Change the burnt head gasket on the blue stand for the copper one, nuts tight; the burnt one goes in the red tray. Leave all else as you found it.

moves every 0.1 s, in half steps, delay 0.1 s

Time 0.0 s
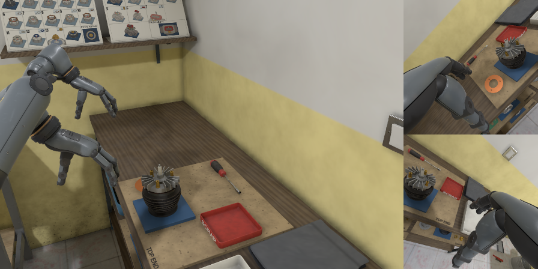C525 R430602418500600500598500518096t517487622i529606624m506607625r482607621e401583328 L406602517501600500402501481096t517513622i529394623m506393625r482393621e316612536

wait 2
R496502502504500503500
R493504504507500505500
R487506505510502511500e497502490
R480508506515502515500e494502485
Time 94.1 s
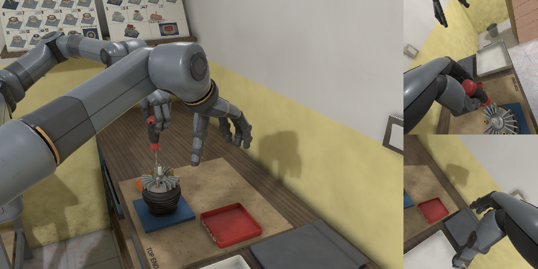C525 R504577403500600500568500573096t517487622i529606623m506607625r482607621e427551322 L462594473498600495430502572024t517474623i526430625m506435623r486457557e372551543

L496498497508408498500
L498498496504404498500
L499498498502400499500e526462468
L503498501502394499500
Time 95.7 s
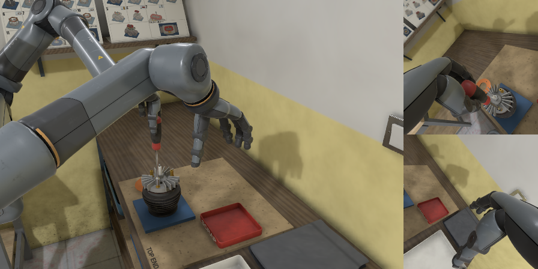C525 R504578402500600500568500573096t517487622i529606623m506607625r482607621e427551322 L462594471501600500498500400030t517476624i526427625m506432624r486457557e392521500

L496500502498616501500i500499500m500495501r500503507
L499500498500616500500r500501506
L501500497500616500500i500501500r500500504
L500500500498616501500e436544585
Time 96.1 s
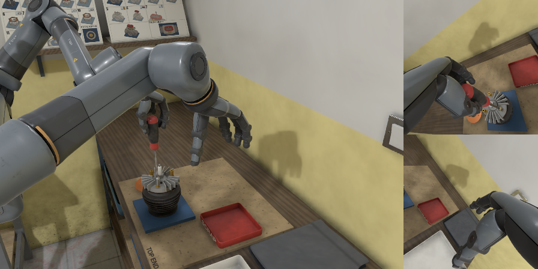C525 R504577403500600500568500573096t517487622i529606623m506607625r482607621e427551322 L461594472500600500423500437040t517481624i526424625m506425625r487460564e380523519

L499500503497614499500r500500502
L499500503497604499500
L501500502497594499500e478534532
L504498498497590499500e500548530
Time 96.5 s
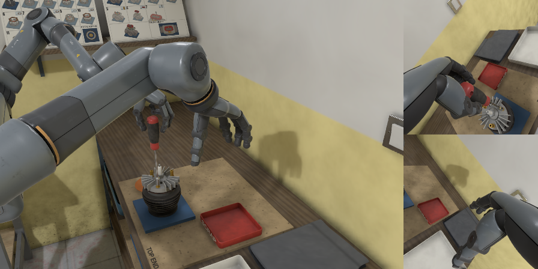C525 R504577403500600500568500573096t517487622i529606623m506607625r482607621e427551322 L461594472500600501401500515040t517481624i526425625m506425625r487460567e369533535

L504498498498590501500e524580537
L503502501500594500500e548608536
L502502504498604501500e566610517
L500502504499612503500t500497500i500504500m500504500
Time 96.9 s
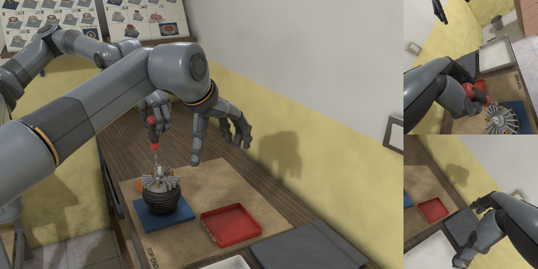C525 R504577403500600500568500573096t517487622i529606623m506607625r482607621e427551322 L462594471501600501433500574040t517481624i526425625m506425625r487460567e373548542

L499500498499618503500t500491500i499506500m500509500
L499498494498608501500t500490500i499506500m500505500
L500500496498564501500t500496500i499506500m500506500e550514467
L497500499501510502500i500504499m500502499
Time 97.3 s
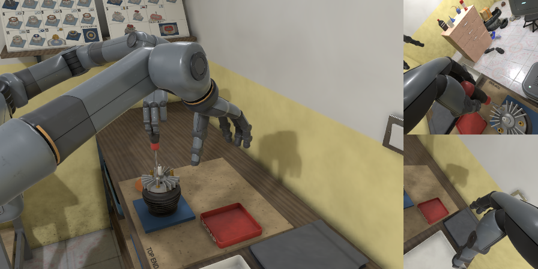C525 R504578403500600500568500573096t517487622i529606623m506607625r482607621e427551322 L462594472501600500508500600028t517475624i526429625m506432625r487460567e390562536

L496500502503450501500t500493498i500506498m500504498r500500498
L496500505501406502500t501485496i499507498m500505498r500500497e429474542
L496500505500390500500t502484496m500506498
L497500499500390500500t502484496i499509498m500507498r500500497e422442523
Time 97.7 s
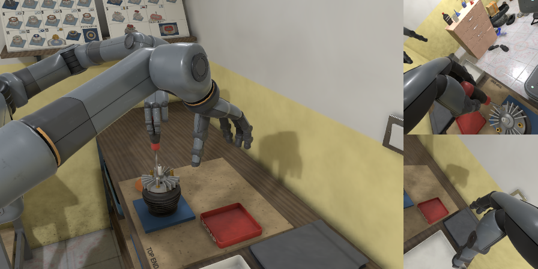C525 R504578403500600500568500573096t517487622i529606623m506607625r482607621e427551322 L462594472500600501481499598026t516475623i525431625m506434624r487460565e384559539

L500498496499394498500r500500497
L501498497499400498500r500500497e455446496
L501500497500404500500r500500497
L500500500500404500500
